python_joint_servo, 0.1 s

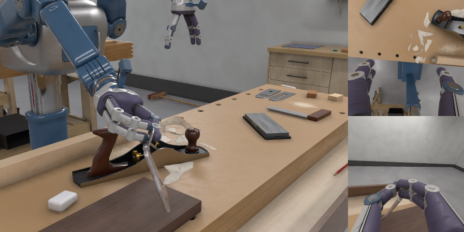R joints 114 11 59 28 26 50, 881 -405 1130, 91 -35 -23, -30 -93 21, 0, tips 0 -20 150, 12 -8 135, -12 -8 135. L joints 157 -16 84 15 -72 92, 557 118 1216, 0 0 -100, 1 -100 0, 126, tips 0 75 145, 12 -74 147, -12 -74 147. Torso joints 790. Camera 1274 -805 1337, -60 74 -30, 77 63 1
right.servo_j([1.993, 0.193, 1.025, 0.481, 0.449, 0.879])
right.gripper.move(0.000)
right.move_thumb(0.000, -0.020, 0.150)
right.move_index(0.012, -0.008, 0.135)
right.move_middle(-0.012, -0.008, 0.135)
left.servo_j([2.742, -0.283, 1.464, 0.270, -1.255, 1.612])
left.gripper.move(0.126)
left.move_thumb(0.000, 0.075, 0.145)
left.move_index(0.012, -0.074, 0.147)
left.move_middle(-0.012, -0.074, 0.147)
torso.move(0.790)

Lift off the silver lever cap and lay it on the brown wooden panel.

right.servo_j([1.965, 0.207, 1.057, 0.403, 0.502, 0.967])
right.move_thumb(0.000, 0.001, 0.142)
right.move_index(0.012, -0.020, 0.126)
right.move_middle(-0.012, -0.019, 0.126)
left.servo_j([2.745, -0.283, 1.469, 0.271, -1.253, 1.611])
